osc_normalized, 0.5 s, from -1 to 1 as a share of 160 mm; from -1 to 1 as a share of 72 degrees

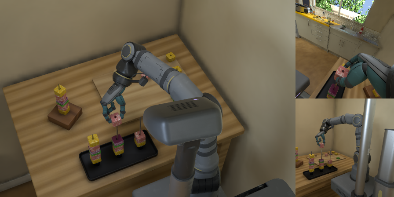R 328 175 237, -43 0 -90, 0 100 -1, 16, tips 13 20 104, 13 59 105, 6 38 53. Base. Camera -440 434 1368, 56 -27 -79, -41 -91 2

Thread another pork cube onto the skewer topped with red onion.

[-0.007, -0.018, -0.112, 0.001, 0.000, -0.054, 0.99, 0.000, 0.000, 0.000, 0.000, 0.000, 0.000, 0.000, 0.000, 0.000, 0.000, 0.000, 0.000]
